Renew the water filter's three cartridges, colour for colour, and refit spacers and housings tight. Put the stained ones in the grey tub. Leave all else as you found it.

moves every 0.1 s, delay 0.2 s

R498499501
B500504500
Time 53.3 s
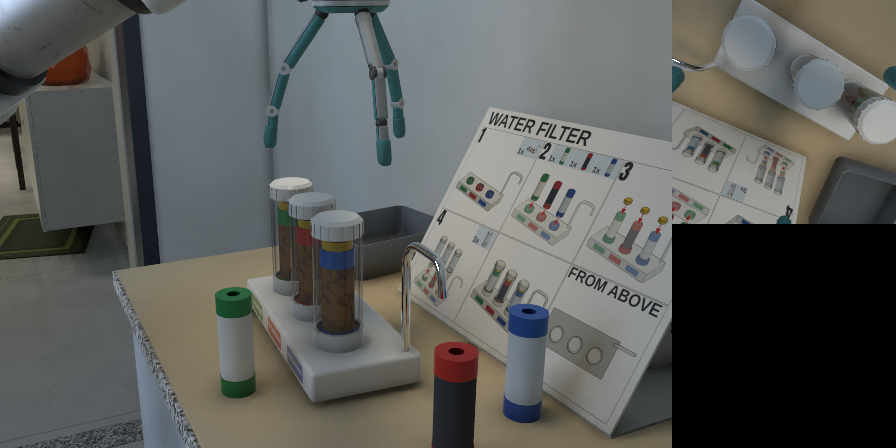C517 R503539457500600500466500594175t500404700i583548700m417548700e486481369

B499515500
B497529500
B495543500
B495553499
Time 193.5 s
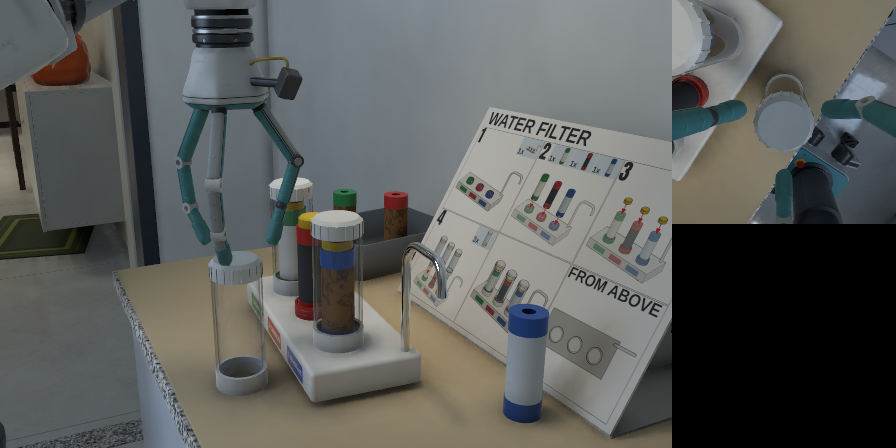C517 R472561433500600500409500458071t500458699i536521700m464521699e429512356

R499506501t500502501i498498500m502499501
R499514502t500505501i496497500m504498501
R499517501t500505500i496497500m504498500
R498514501t500505500i495498500m505497500
R499508501t500505500i495498500m505497500
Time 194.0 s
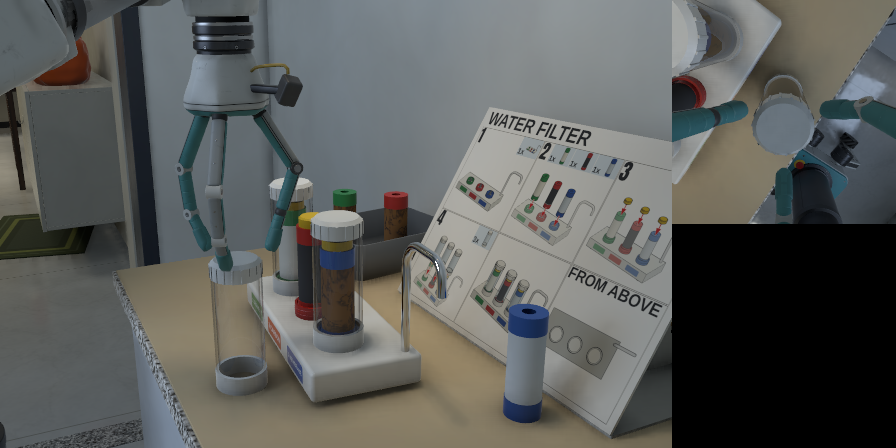C517 R472564433500600500409499458064t500462700i534519700m466519700e429513355

Rt500505500i495497500m505497500
R499501501t500505500i495497500m505497500
Rt500501499i499499499m502499499
Rt500508498i489493497m511493497
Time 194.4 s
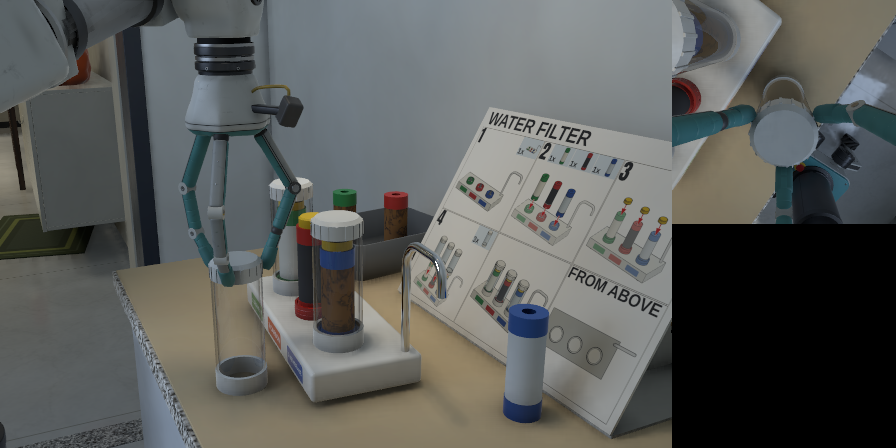C517 R472567433500600500409500458053t500467700i529517700m471517700e428514355

R499498501t500517496i479488494m521488494
R499491501t500522494i473484491m527484491
R499480501m527485491
R499463501500498499500
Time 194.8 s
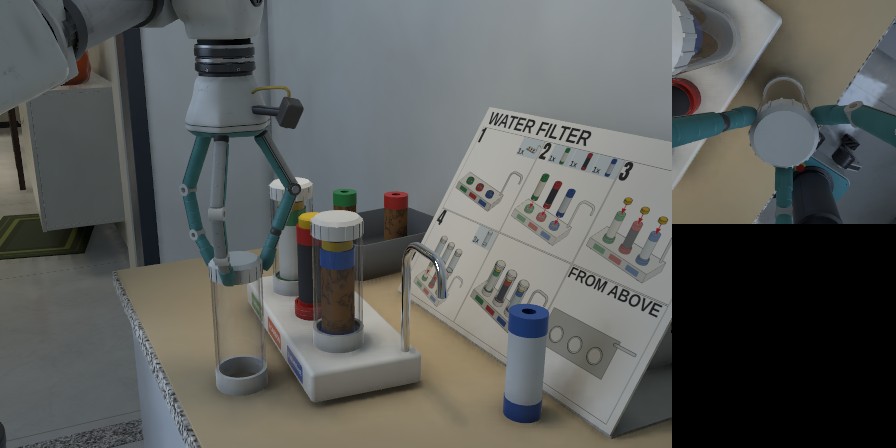C517 R472567433500600500409500458049t500469699i527516699m473516699e428514355

R499449502500496500500t500519495m527484491e504481505
R501439505500492500500e507472509
R504436509500488500500e510467513
R509437515500483500500e514462519
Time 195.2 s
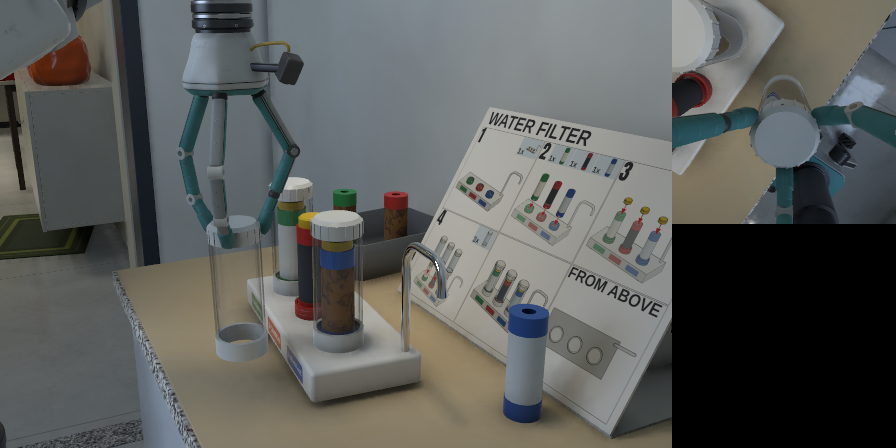C517 R472552433500600500411500454049t500470698i527516699m473516699e430507357

R514440521500480500500e516459524
R521444529500479500500
R525451535500479500500
R529461540500481500500
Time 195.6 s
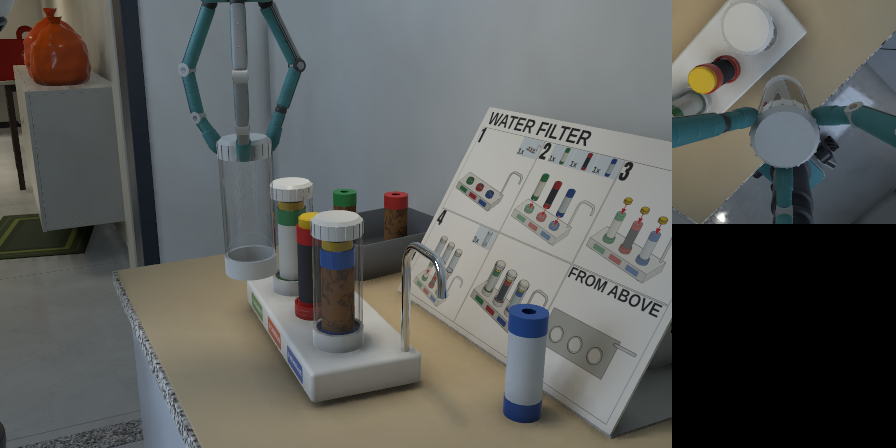C517 R477531440500600500424500435049t500470698i527516699m473516699e436492366

R530472542500483499500
R527485537500487499500e521481533
R521498530500491499500e516490524
R512512518500495499500e509501509
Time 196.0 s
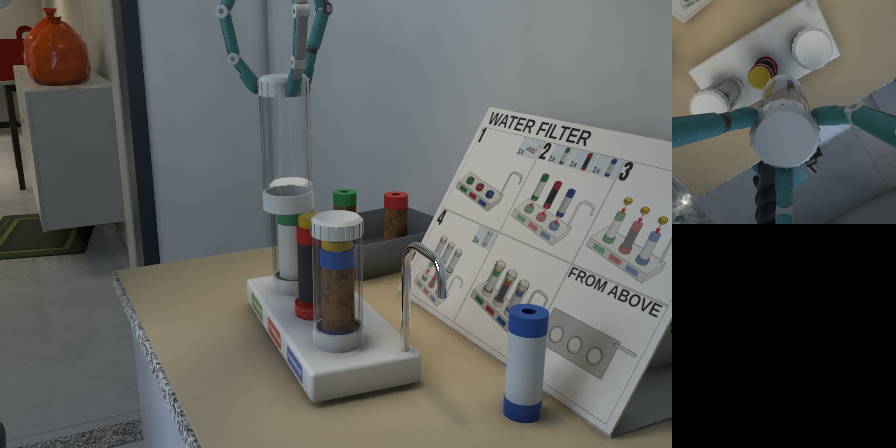C517 R488520454500600500440500420049t500470698i527516699m473516699e445481380

R505523508e505510498
R500529502e502515491
R498533500e501517489
R498538500e502519489
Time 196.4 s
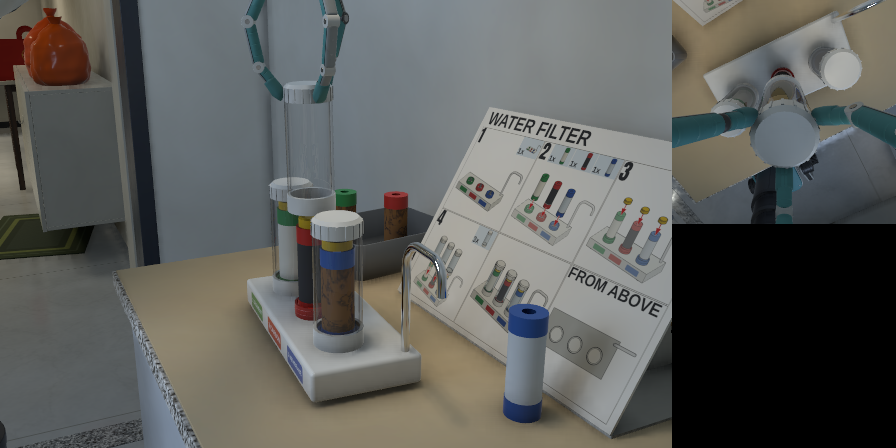C517 R491527458500600500443500418049t500470698i527516699m473516699e448482383

R499544501e502520489
R499546501
R498543501
R498533500
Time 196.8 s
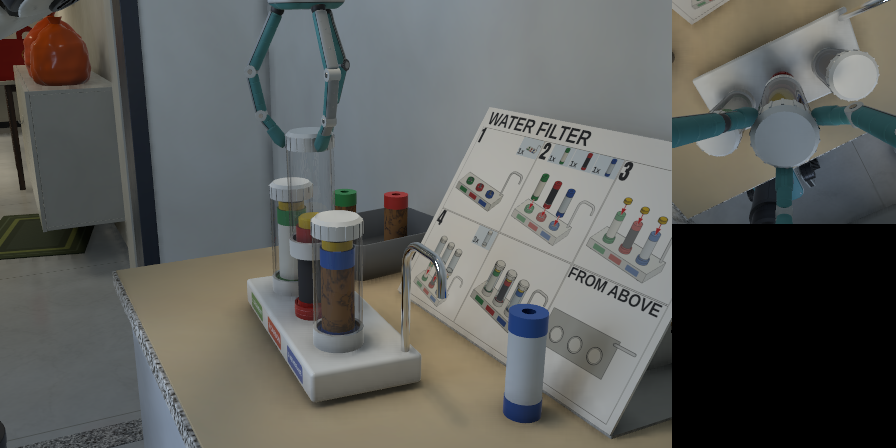C517 R492542458500600500443500418049t500470698i527516699m473516699e449488379

R498522500
R498511501
hold
hold
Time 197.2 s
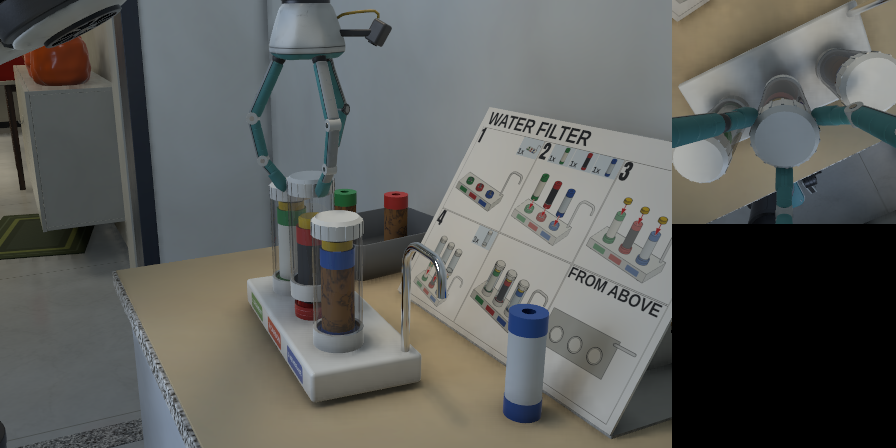C517 R491552458500600500443500418049t500470698i527516699m473516699e449492378

hold
R499499501
R499500501
R498502501
R498504501
R498505501
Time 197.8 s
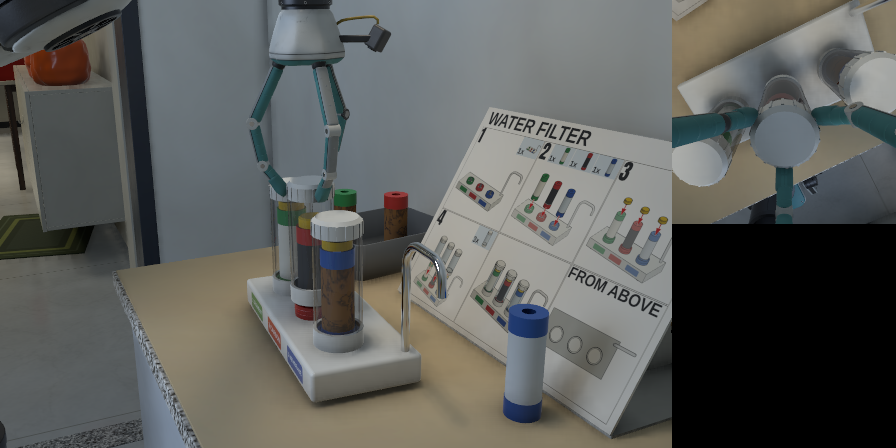C517 R491553458500600500443500418049t500470698i527516699m473516699e449493378

R499505501
R499504501
R499503501m528485491
R498501501500504500500
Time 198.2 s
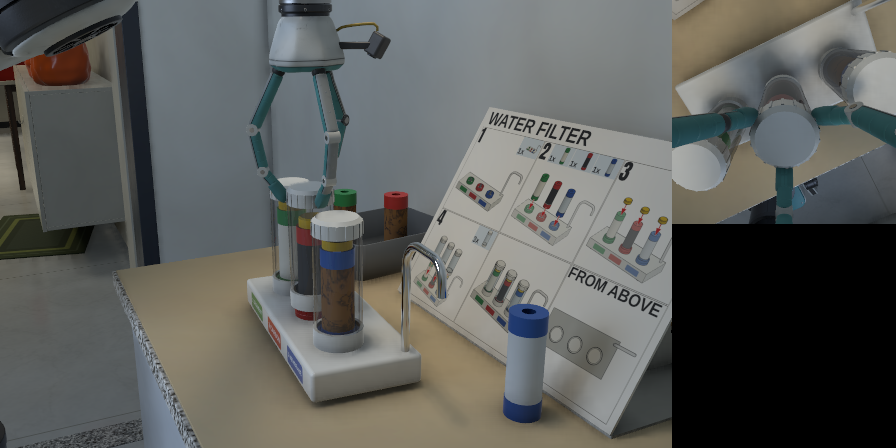C517 R491555458500600500443500418049t500470698i527516699m473516699e450494377

R498500500500511500500e498500498
R498499500500524500500
R499499500500537500500e497496499
R499499500500551500500i473486491m526485491
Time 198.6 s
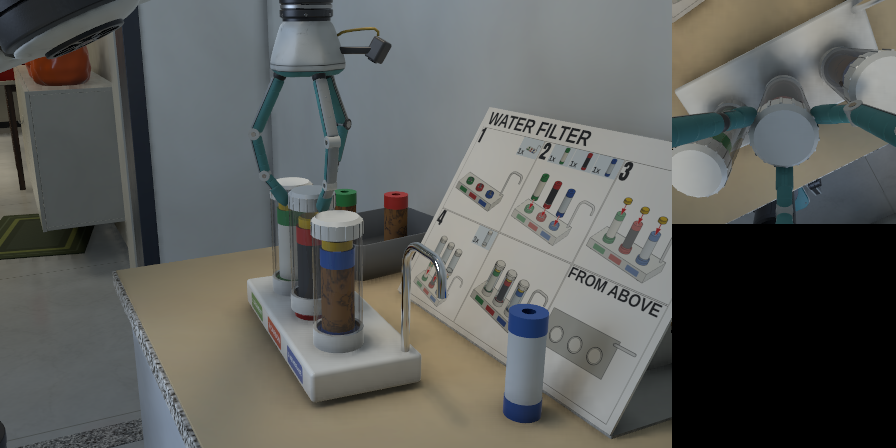C517 R491555458500600500437500422049t500469699i527515699m474516699e450493378

R499499500500562500500e497494500
R499499500500569500500
R499499500500571500500e495493498
R498499500500572500500
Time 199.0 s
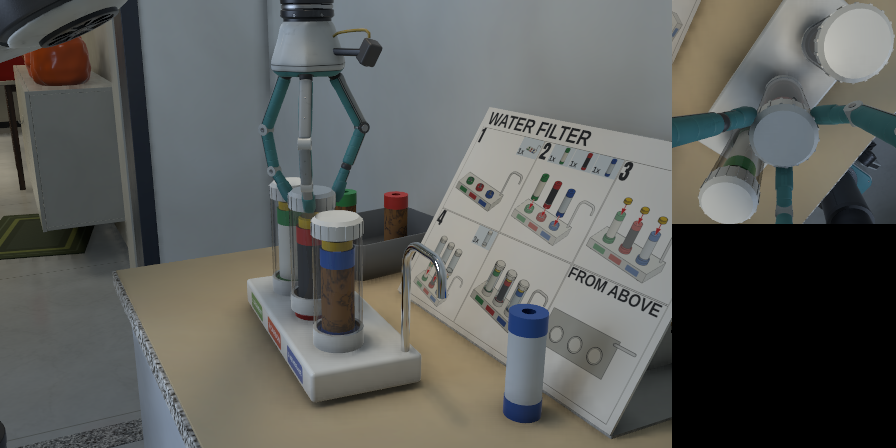C517 R492556458500600500403500474049t500469699i527516699m473515699e449491378

R498499500500572500500e495492499
R498499500500572500500
R498498500500572500500e495491500
R498498500500572500500
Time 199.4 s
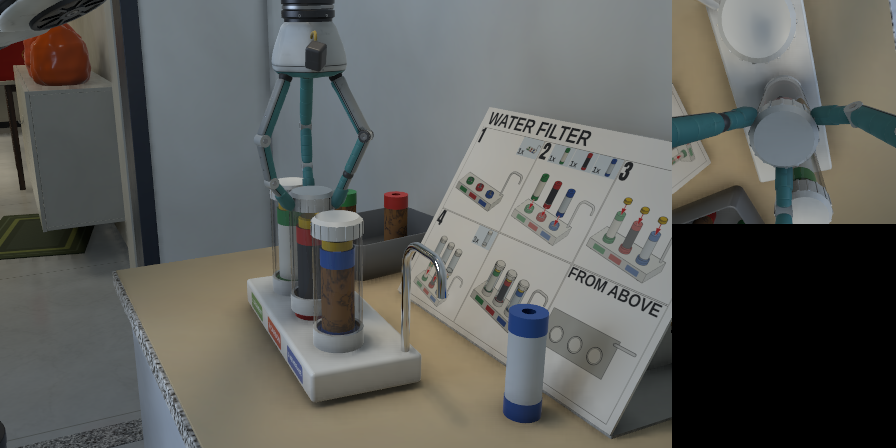C517 R492556458500600500418500558049t500469699i527516699m473515699e447488378

R498498500500572500500e495491501
R498499500500571500500e499499500
R498498501499571500500
R498499501500572500500
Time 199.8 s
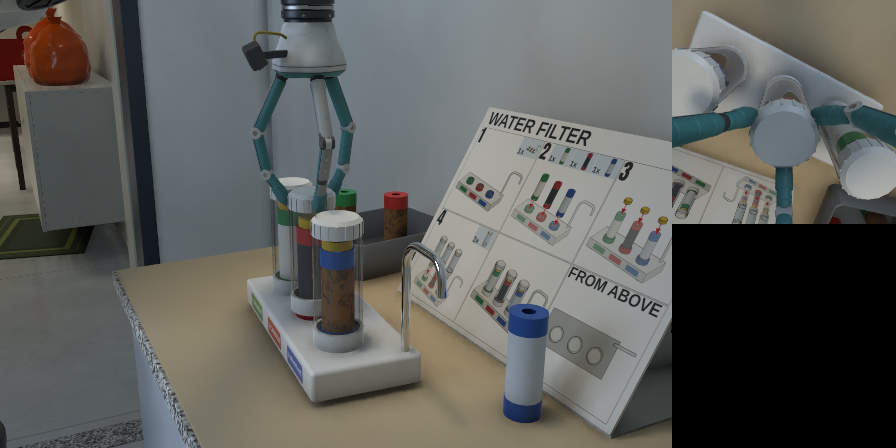C517 R492556458500600501492499600049t500470698i527516699m473516699e446485378

R498498501500572500500e501503499
R498498500500572500500
R499499500500572500500
R499498501500572500500e500502499
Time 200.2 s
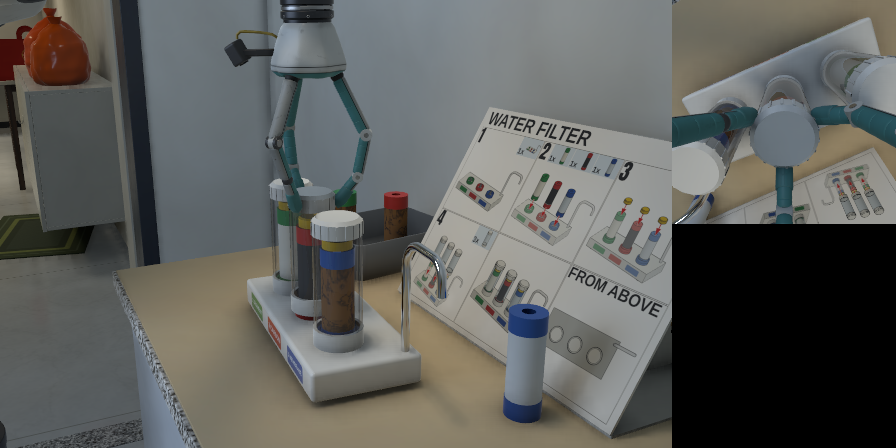C517 R492556458500600500571500570049t500470698i527516699m473516699e446485378

R498498501500572500500
R499499500500572500500
R499498500500572500500e501504498
R499498500500572500500
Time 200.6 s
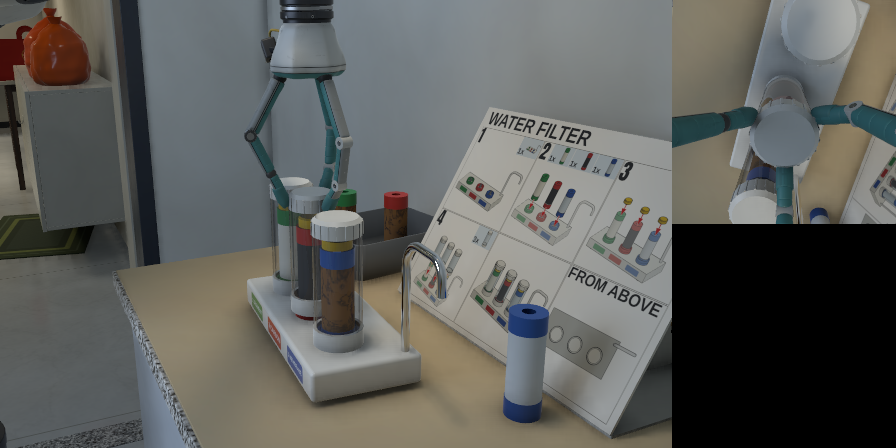C517 R492556458500600500599500490049t500469698i527516699m474516699e446484379

R499499500500570500500
R498498501500562500500
R498498501500551500500
R499498500500533500500
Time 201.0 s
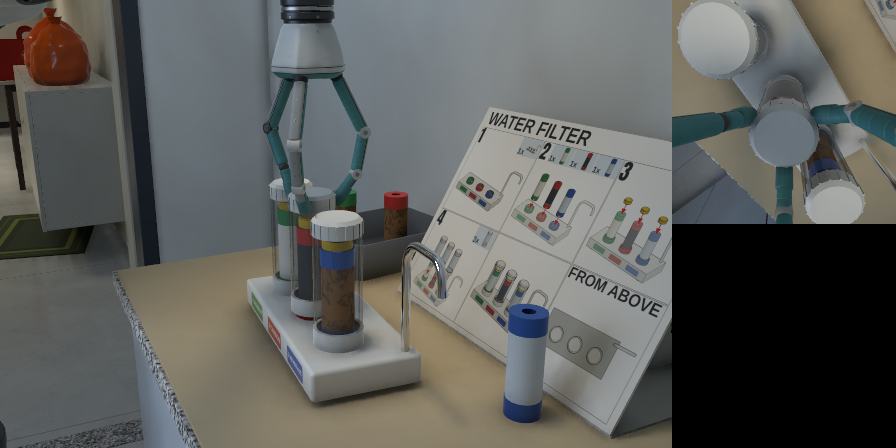C517 R492556458500600500557500418049t500469699i527515699m474516699e446484379

hold
Ri472487491m526484491
hold
hold
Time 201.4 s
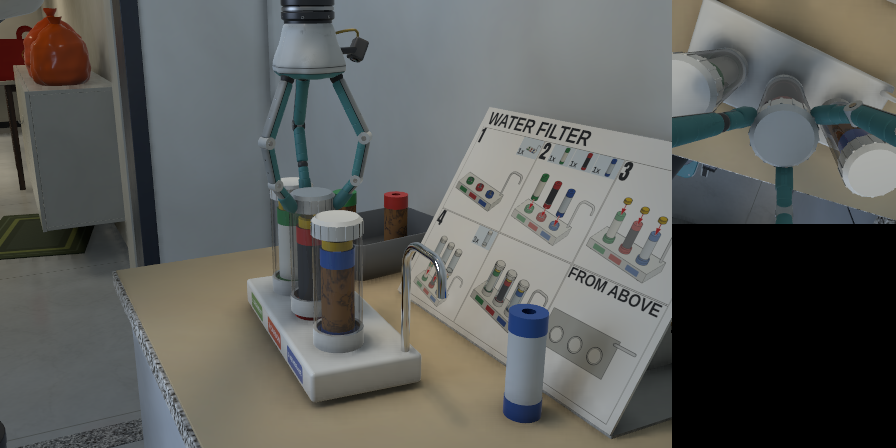C517 R492556458500600500523500403049t500469699i527515699m474515699e446483379

R498498500500499499500t500510498i486493496m514492496
R498499500500496499500t500499500i500499500m501500500
R498499500500488500500i501500500m500501500e499502498
R498499501500477500500t500499500i502501500m499501500
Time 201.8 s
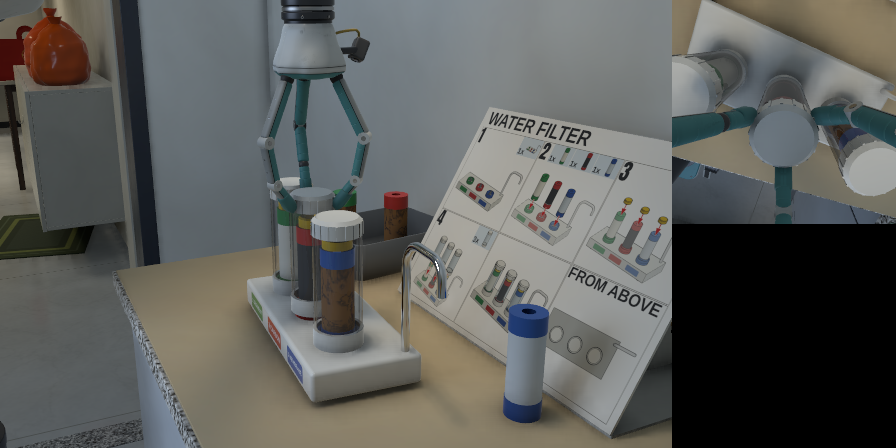C517 R492556458500600500523500403050t500468699i527516699m473515699e446484379

R499499501500459500500t500499500m499502500
R499499501500443500500t500498500i502501500m498502500e503509497
R499499500500433500500t500497500i503501500m497502500
R499498501500429500500
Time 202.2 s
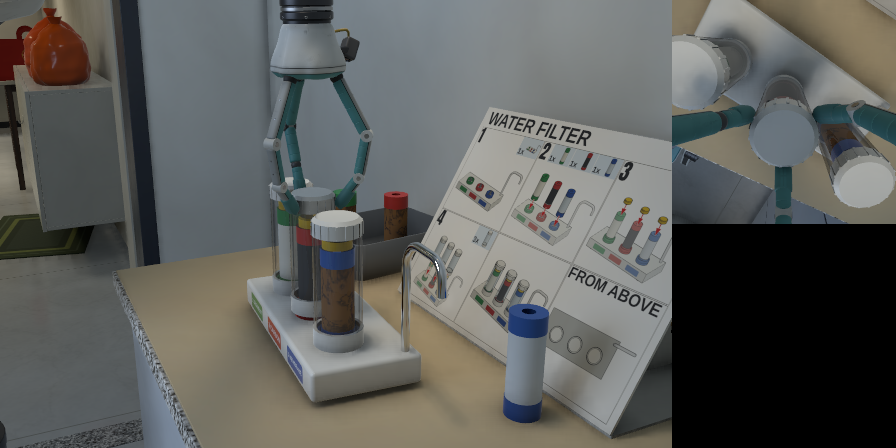C517 R492556458500600500554500416055t500466699i529517699m471516699e446485378

R498499501500428500500i502501500m497502500e504512497
R499499501500428500500t500499500m498501500
R498499500499428500500
R498499500499428500500t500499500e504510499
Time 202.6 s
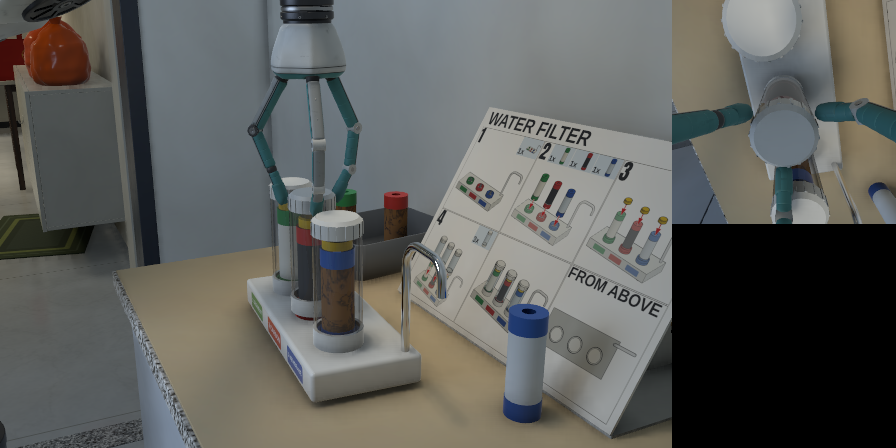C517 R492556458500600500599500486061t500464699i532518699m468519699e448489378

R499499501500428500500t500499501i501501500
R499498501500428500500e502508498
R499498501500429500500
R498499501500428500500e502508498
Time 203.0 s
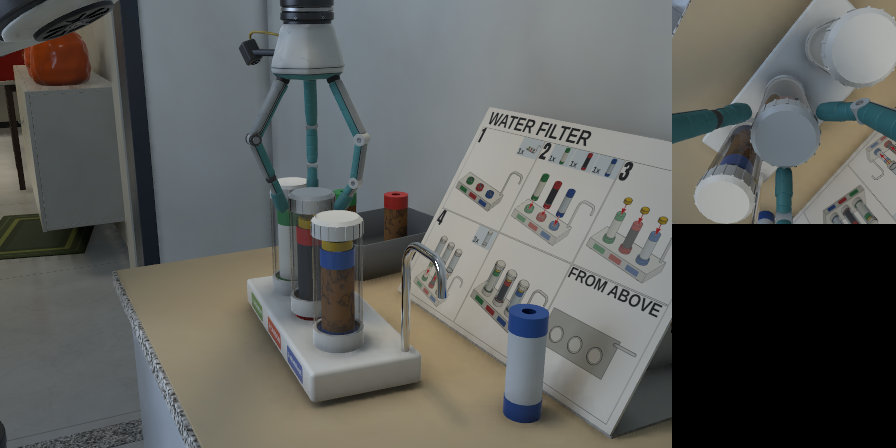C517 R492556458500600500574500568063t500462699i533519699m467519699e449492378

R498499501500428500500
R498499501500428500500
R499499501500428499500e502509498
R499499501500428499500
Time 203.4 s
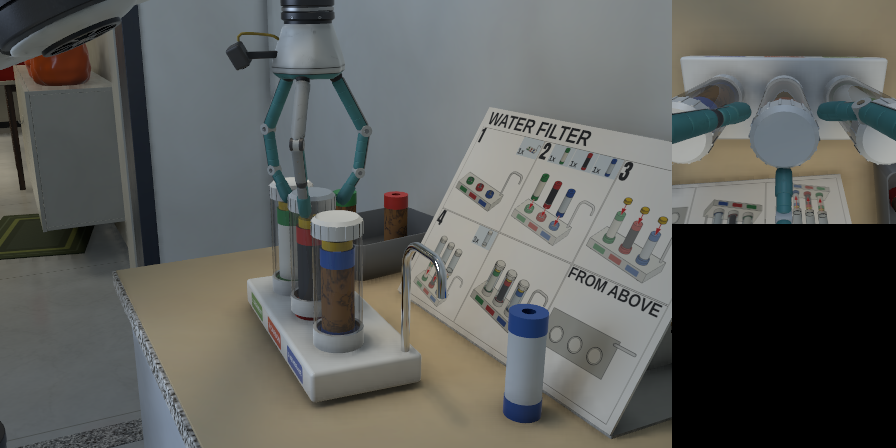C517 R492556458500600500495500600063t500462700i533519699m467519699e450495377

R499498500500428499500e500505498
R498498500499428500500
R498499500499428500500
R498499501499430500500
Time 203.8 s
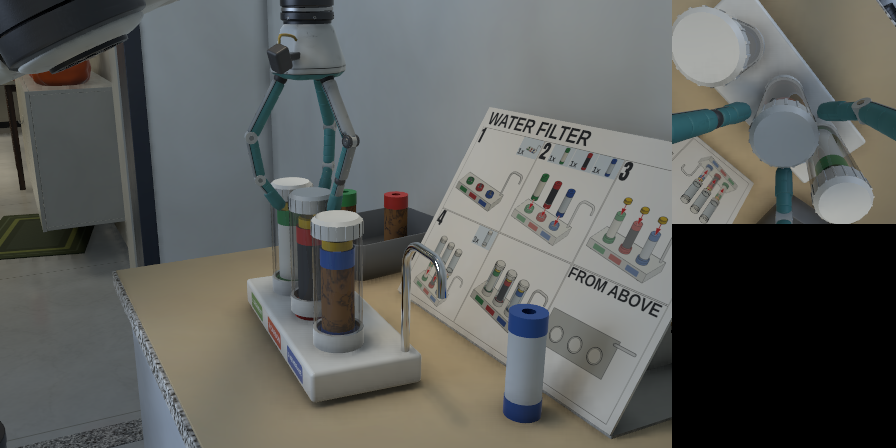C517 R492556458500600500420500560063t500462700i533519699m467519699e451496377

R499499501500438500500e501507498
R499498501500449500500
R499499501500468500500
R498499501500484500500
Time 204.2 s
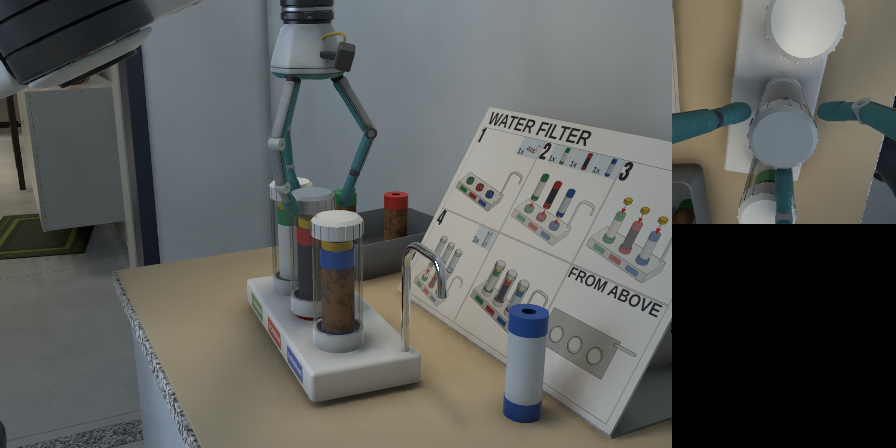C517 R492556458500600500401500483063t500462700i533519699m467519699e452499377

hold
hold
hold
R499498501500502499500t500503500i498499500m502499500
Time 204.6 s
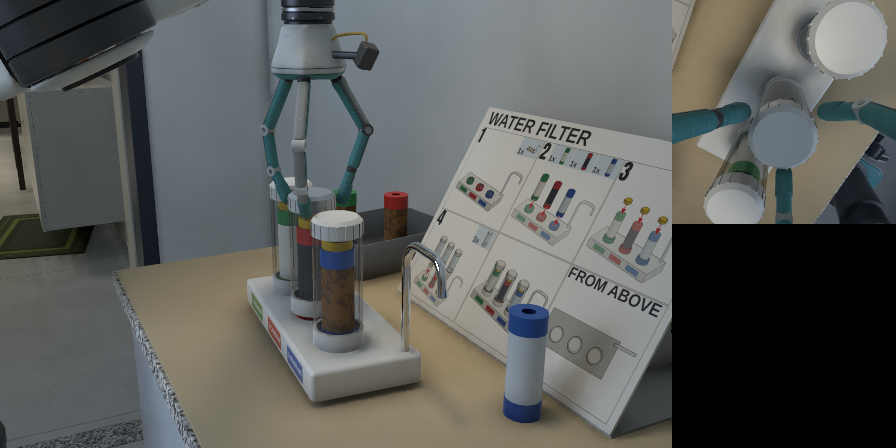C517 R491556458500600500407500463063t500462700i533519699m467519699e452499377

R499498501500505499500t500505500i493496500m504498500
R499499501500511500500t500505500i492495500
R499499501500519500500t500505500i496498500m504498500
R499499501500531500500t500505500i501500500m504498500e498499498
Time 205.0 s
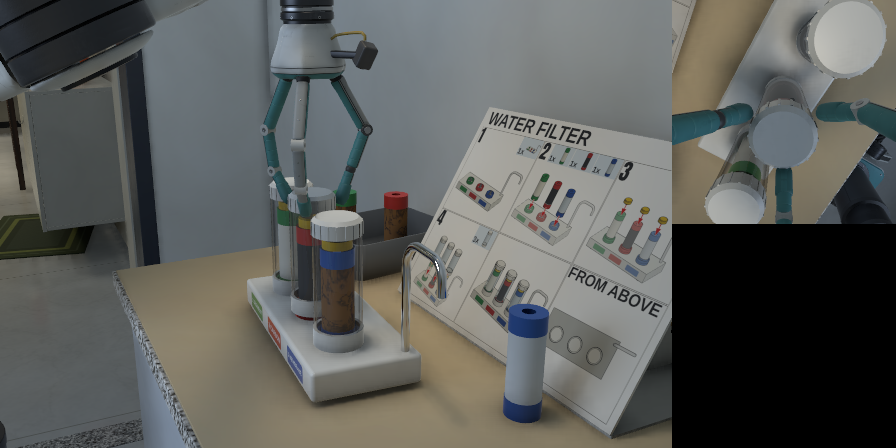C517 R492556458500600500406500466055t500466700i529517699m470517699e452499377

R498499501500542500500t500501500i499500500m501499500
R498499500500553500500t500507498i489494498m509494498e496495498
R498499500500561500500t500514496i479489495m517489495
R498499501500566500500t500519495i475487493m522486493
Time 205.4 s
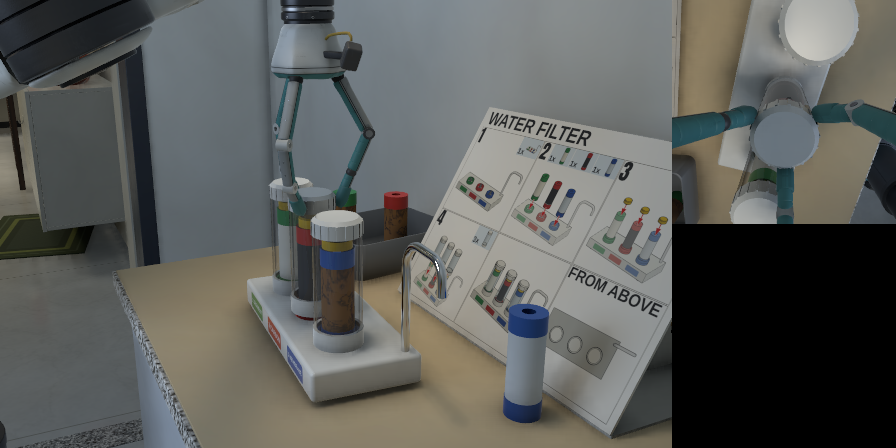C517 R492556458500600500400500505052t500468700i528515699m472517700e451498377

R498499501500567500500i477487493e497496498
R499499501500568500500t500518495m522486493
R499499501500568500500e496494498
R499499501500568500500
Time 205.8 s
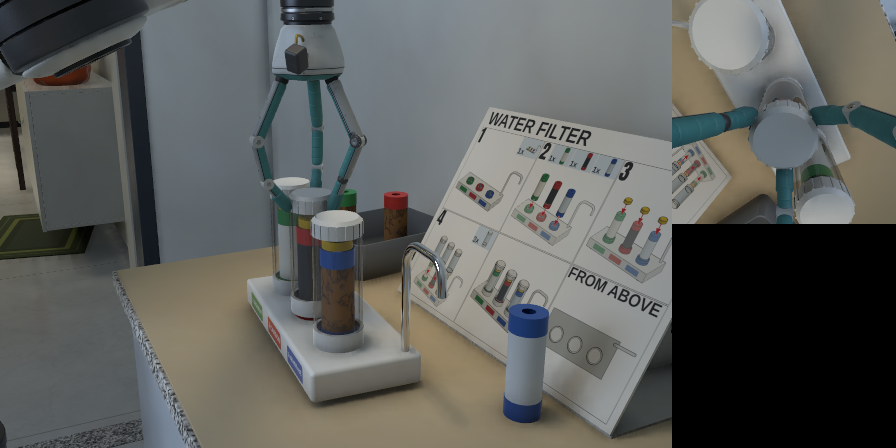C517 R492556458500600500433500575049t500469699i526515699m473516699e451496377

R499498501500567499500
R499498501500567499500e496495498
R499498501500567500500
R499498500500568500500e496493499
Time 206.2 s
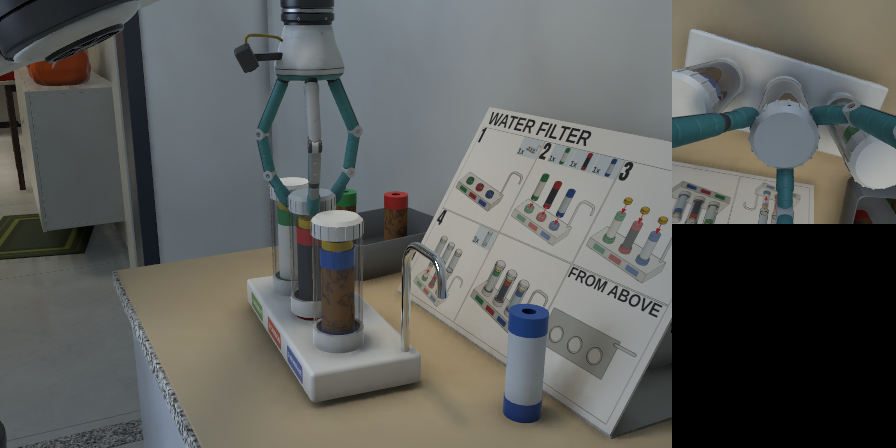C517 R491557458500600500510500600049t500470699i526515699m473517699e450494377

R499499500500568500500
R499499500500568500500e496494499
R499499500500567500500
R499498500500567500500e496493500
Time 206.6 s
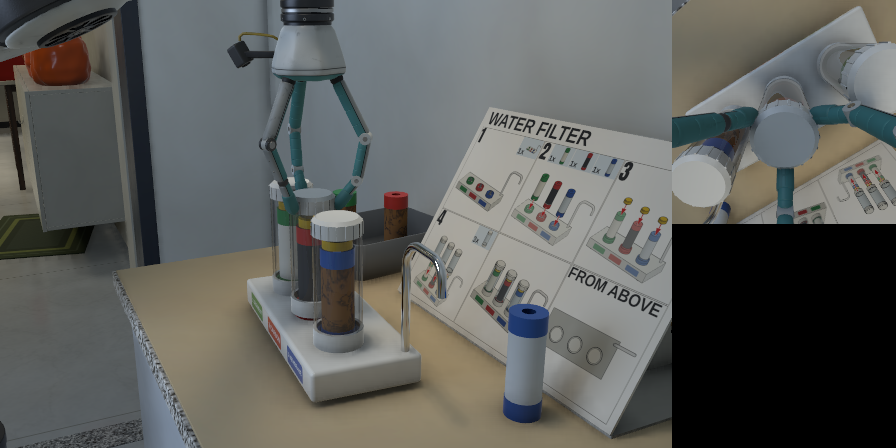C517 R491557458500600500580500560049t500470699i527515699m473517699e449491378

R499498500500567500500
R499499500500568500500e495491500
R499499500500568500500i476488492
R498498500499568500500
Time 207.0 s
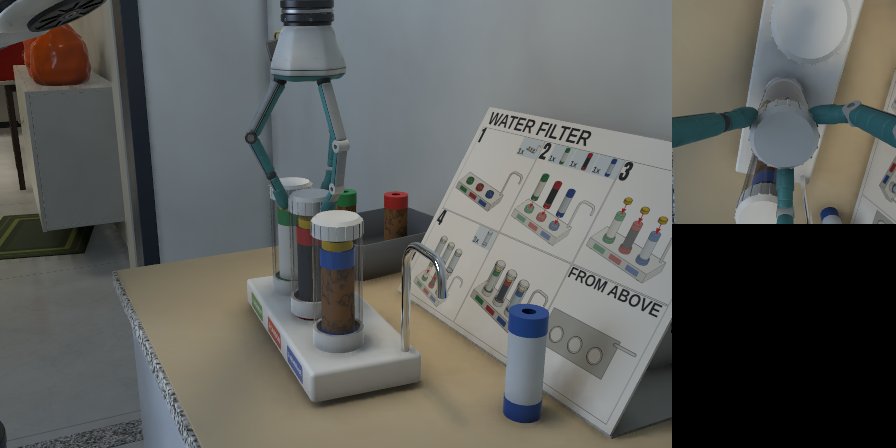C517 R492557459500600501599500483049t500470699i527515699m473517699e447488378

R498498500500566500500e496492501
R498499500500559500500
R498498500500548500500
R498498500500530500500
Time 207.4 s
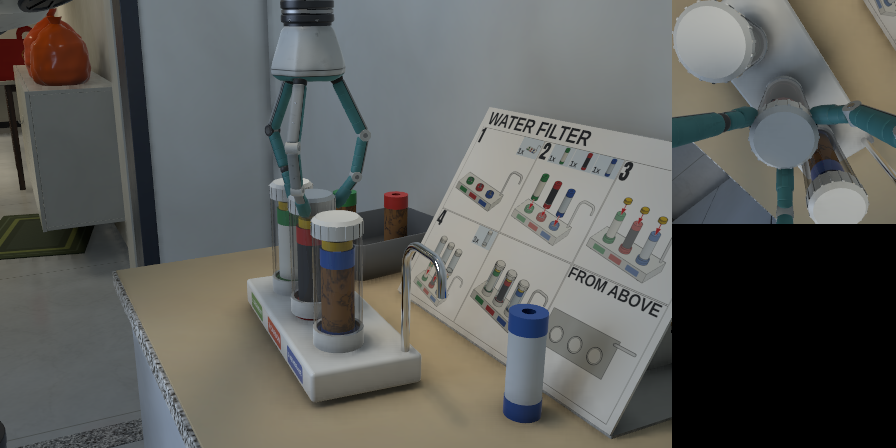C517 R492557459500600500555500417049t500469699i527515699m473516699e446485379

R498498500500515500500
hold
hold
hold
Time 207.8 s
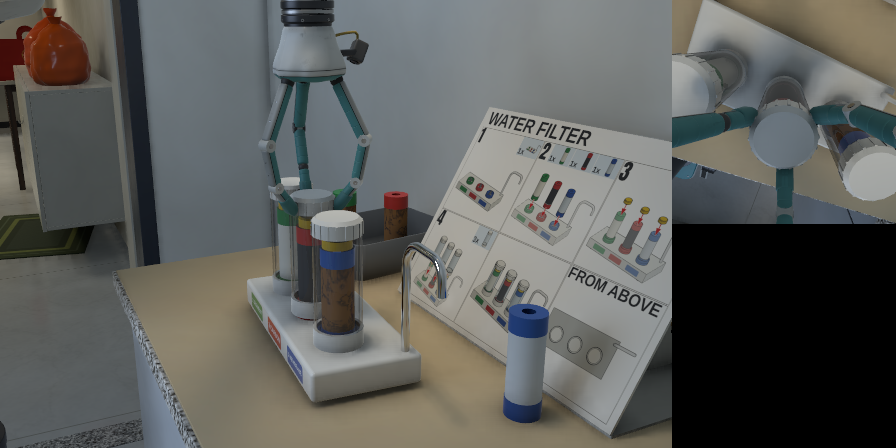C517 R492557459500600500523500403049t500469699i526515699m473516699e446484379

R498498500500498500500t500513497i482491495m516489496
R498498500500495500500t500504499i494497499m505496499
R498498500500488500500t500499500i501500500m500501500
R498498500500477500500t500499500i501500500m499501500
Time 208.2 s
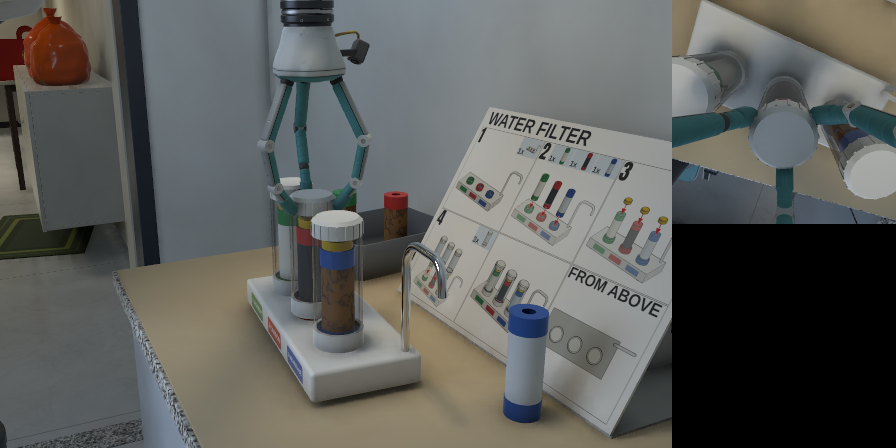C517 R492557458500600500523500403049t500469699i526515699m473516699e446484379

R498499500500459500500t500499500i501501500m499502500e501505498
R498499501500443500500t500498500i502501500m498502500
R498499501499433500500t500496500i505502500m496502500
R498499501499429500500t500496500i505502500
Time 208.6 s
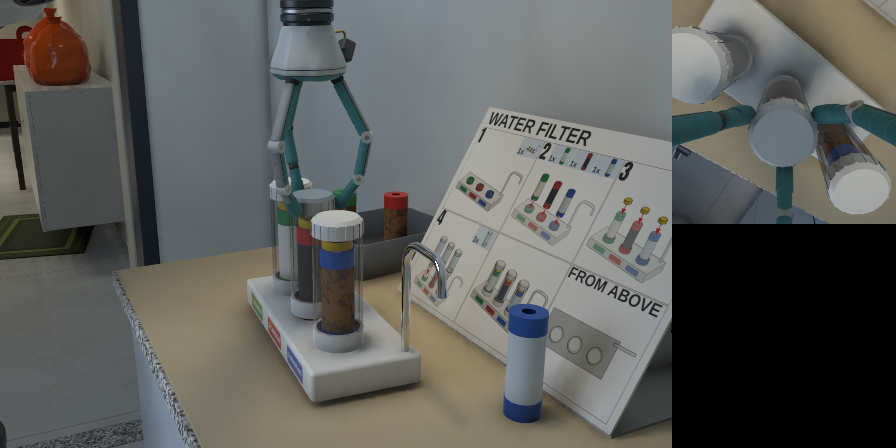C517 R492557458500600500562500422055t500466699i529517700m471518699e446485378

R499499500500428500500i503502500e504512497
R499499501500428500500
R499498501500428500500m499500500
R499499501500428500500e503510498
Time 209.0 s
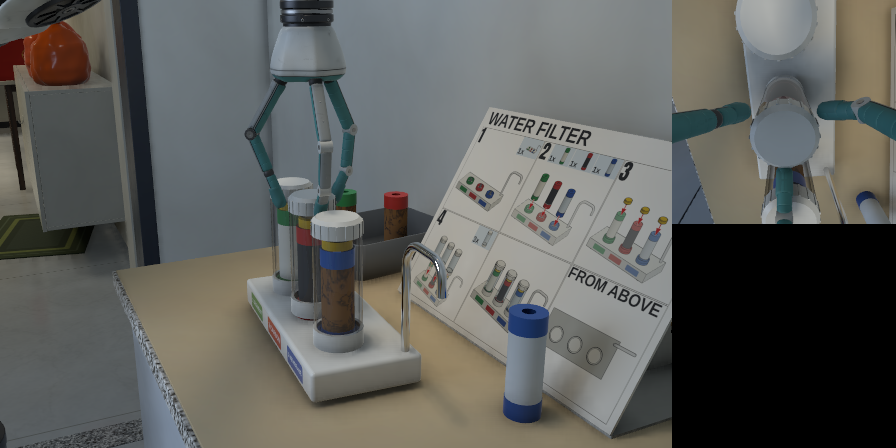C517 R492557458500600500600500497063t500462699i533519699m468519699e448489378

R499499501500428500500
R498499500500428500500
R498498500499428500500e502508498
R499499501499428500500
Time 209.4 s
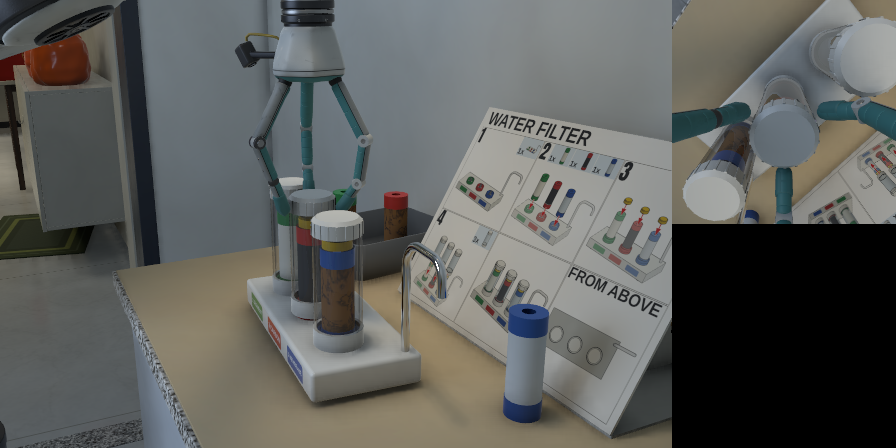C517 R492557458500600500566500575063t500462699i533519699m467519699e449492377

R499498501500428500500
R498499501500428500500e502507499
R498499500500429500500
R498499501500428499500
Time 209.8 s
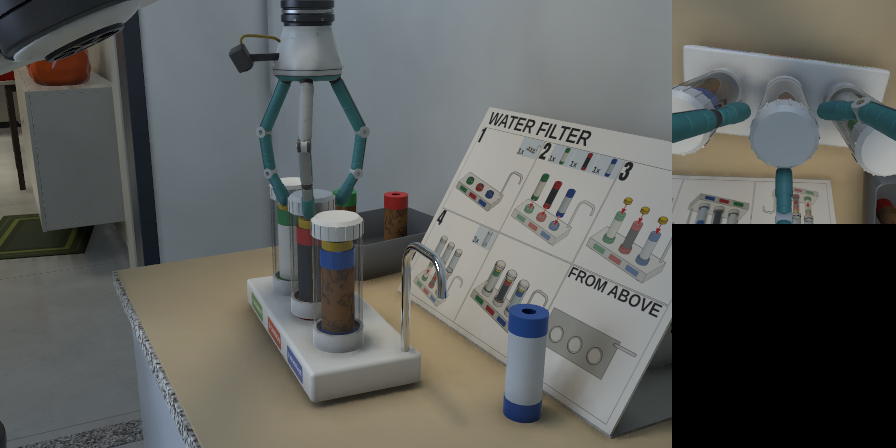C517 R492557458500600500484500599063t500462699i533519699m467519699e450495377

R499499501500428500500e502509498
R499499501500428500500
R499498501500428500500
R498498501500430499500e500507497
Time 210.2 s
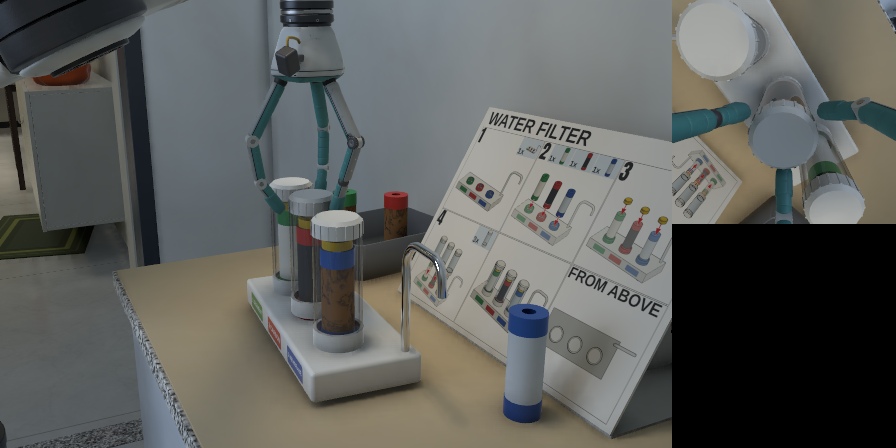C517 R492557458500600500414500551063t500462699i533519699m467519699e451497377

R499499500500438499500
R499498501500449499500
R498499501500467500500
R498499501
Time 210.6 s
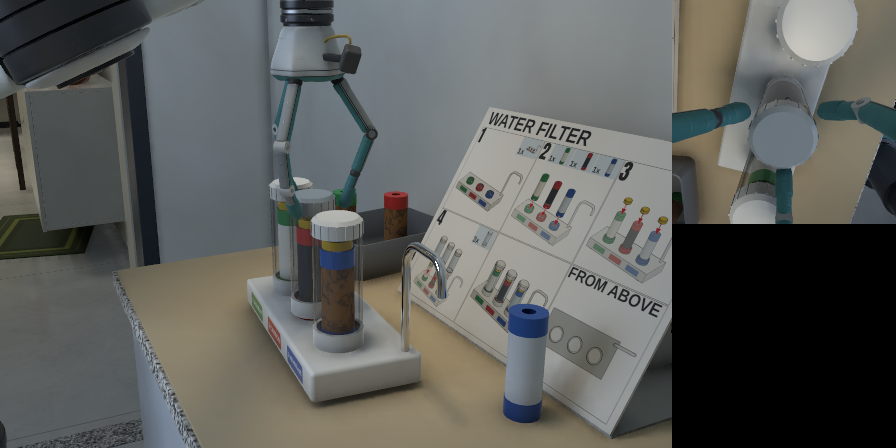C517 R492557458500600500403500476063t500462699i533519699m467519699e452499377

hold
hold
hold
R499499501500502500500t500502500i497499500m502499500
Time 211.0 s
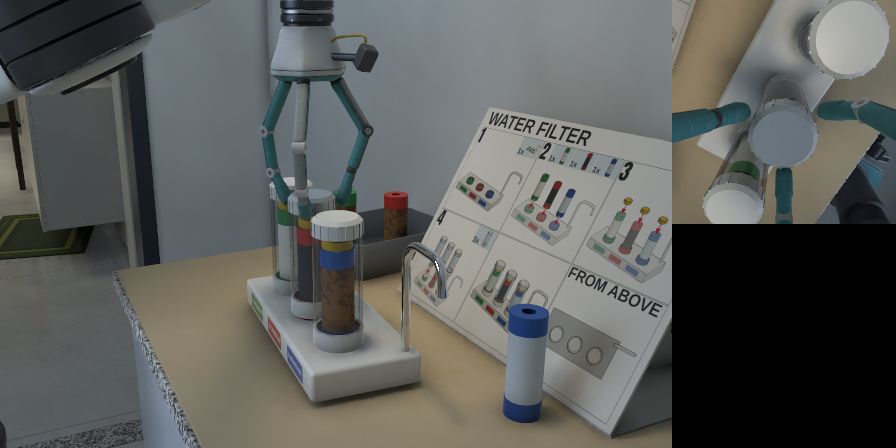C517 R491557458500600500407500463063t500462699i533519699m467519699e452500377

R499499501500505500500t500508500i493496500m504498500
R499499501500511500500t500509500i496498500
R499499500499519500500t500504500i496497500m504498500
R498499500499531500500t500498500i496498500m504498500e498497499
R498498500500542500500i499500500m499500500
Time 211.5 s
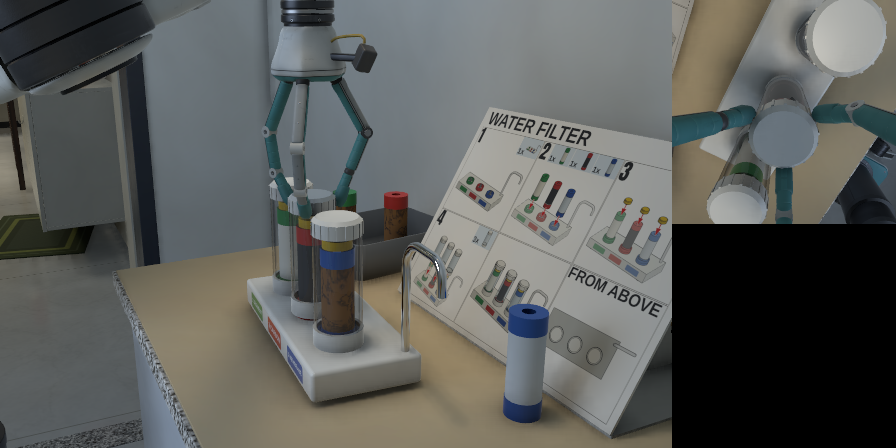C517 R492557458500600500404500471053t500468699i529516700m471517699e452500377

R498498501500553499500t500508498i493497498m507495498
R499499501500561500500t500516497i483491495m516490496e497496498
R499499501500566500500t500520496i476487493m524485493
R499499501500567500500i477488493e496494498
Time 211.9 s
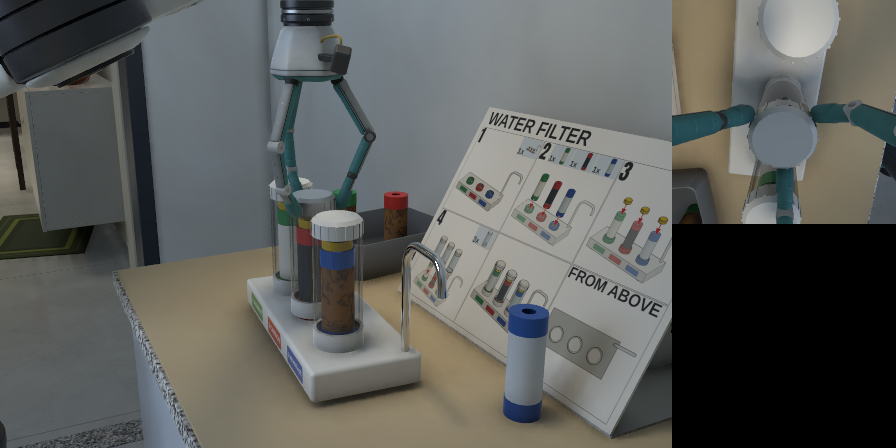C517 R492557458500600500403500523051t500468699i527515699m472518699e451498377

R498499501500567500500i476489493m522483493
R499499501500567500500
R499499501500568500500e497495499
R499499501500568500500
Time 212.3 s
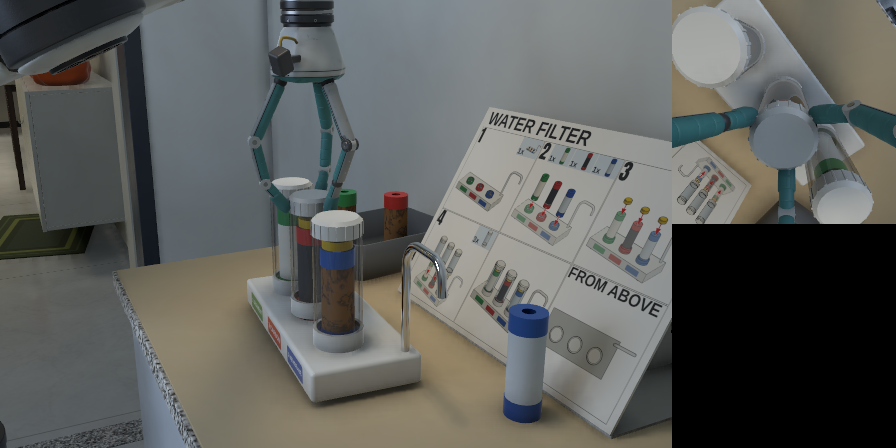C517 R491557458500600500450500587050t500469699i527514699m473518699e450496377

R499499501500568500500e496493499
R500499501500568500500
R500499500500568500500
R500499500500567500500e496494499
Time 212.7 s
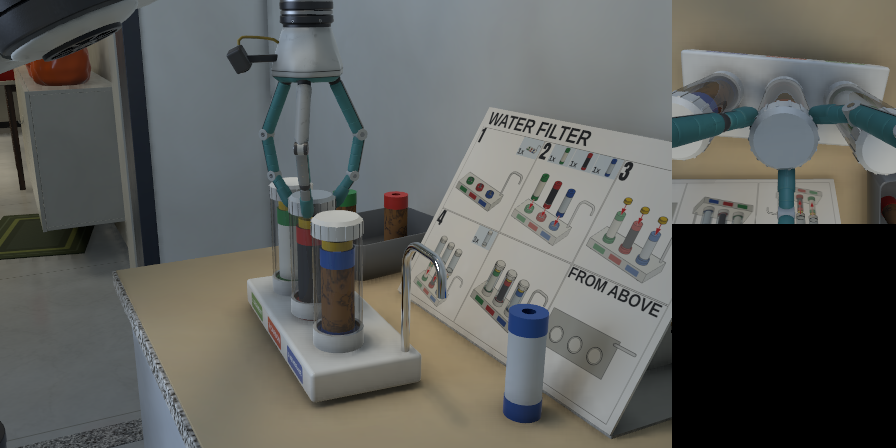C517 R491557458500600500530500595050t500469699i527514699m473518699e450493378

R499499500500567499500i476490493m522482493
R499499500500567499500
R499499499500568500500e496494499
R499499499500568500500i475490493m521483493
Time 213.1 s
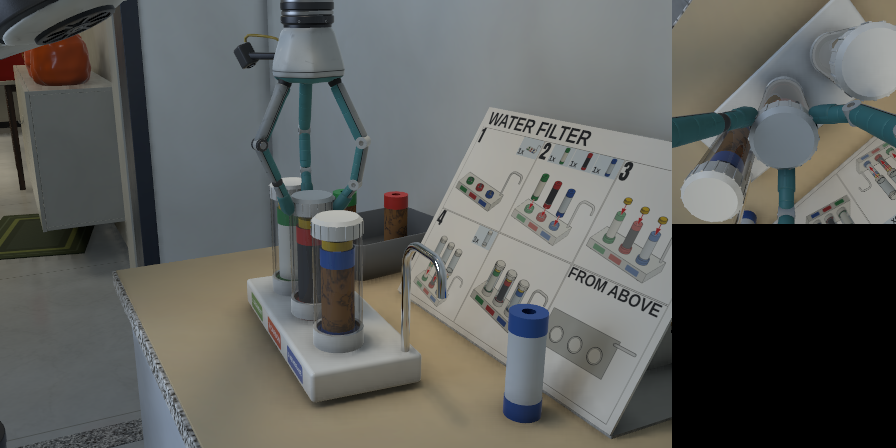C517 R491557459500600500590500543050t500469699i527514699m473518699e449491378

R499499499500568500500
R499499499500568500500e496493500
R499499499500567500500
R498499499500566500500
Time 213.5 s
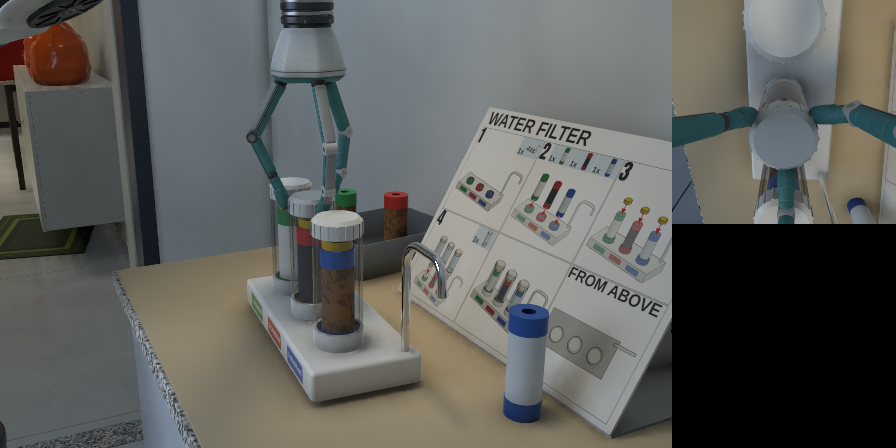C517 R492557459500600500593500463050t500469699i527515699m473518699e447488378

R498499499500559500500i476491493m522483493e496493500
R497499499500548500500
R497498499500530500500
R497499499499515500500
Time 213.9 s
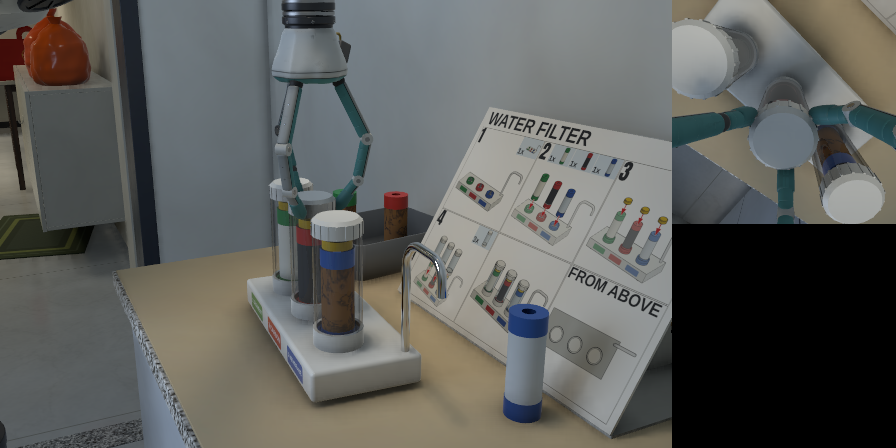C517 R492557459500600500541500409050t500469699i526514699m473518699e446485378

hold
Rt500518495i475492493
hold
R498499500500500500500
